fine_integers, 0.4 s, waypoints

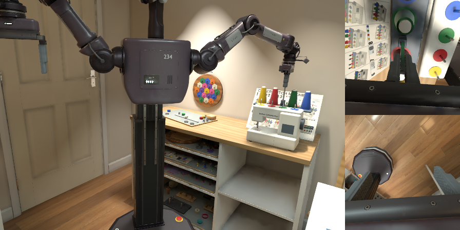R 399 -432 1201, 0 0 -100, 0 -100 0, 110. L -53 804 1089, -1 0 -100, 62 -79 -1, 7. Base. Camera 1103 -218 1251, -93 27 -25, 27 96 3
39904,-43221,120082,31415,1,-32,11000,-5344,80377,108891,-29686,-10215,154,709,0,0,0

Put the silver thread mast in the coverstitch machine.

39910,-43270,120073,31426,1,-16,11000,-5367,80315,108509,-29767,-10242,233,3209,-1,1,1
